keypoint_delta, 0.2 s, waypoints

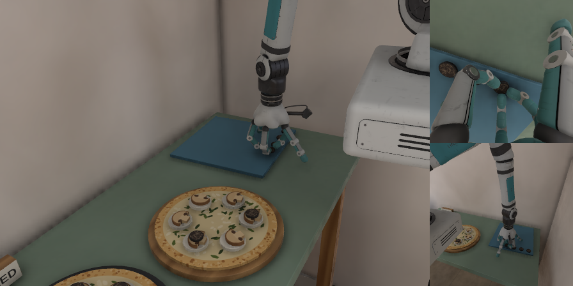R 137 553 977, 0 100 0, -88 0 -47, 20, tips 0 -17 133, 109 -36 133, 11 15 132, -11 15 132, -108 -35 134. Base. Camera 574, -2 47 88, 100 5 0

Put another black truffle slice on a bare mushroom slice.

R500491500496500497504500501t500501499i501500499m499499500r501499499l497499498
